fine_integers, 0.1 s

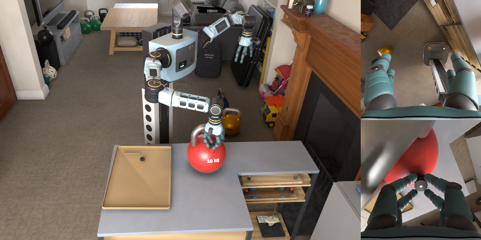R 537 -341 203, 0 0 -100, 99 10 0, 13, tips 19 -14 131, 19 14 131, -19 14 131, -19 -15 131. L 367 272 426, 0 0 -100, 0 -100 0, 112, tips 19 66 131, 19 -66 131, -19 -66 131, -19 66 131. Base. Camera 1112 -1416 1158, -49 67 -56, 80 60 2
53703,-34147,20262,21019,23288,-17,1266,1901,-1443,13058,1857,1443,13072,-1857,1449,13115,-1857,-1473,13066,36651,27209,42566,31410,-1,-32,11170,1857,6609,13105,1857,-6610,13103,-1857,-6610,13103,-1857,6611,13103,0,0,0

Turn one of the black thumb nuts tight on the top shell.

53718,-34203,20009,21824,22546,-30,591,1901,-1099,13058,1857,1091,13071,-1857,1010,13112,-1857,-1114,13066,36657,27209,42565,31415,0,-37,11170,1857,6609,13105,1857,-6610,13103,-1857,-6610,13103,-1857,6611,13103,-1,8,-6
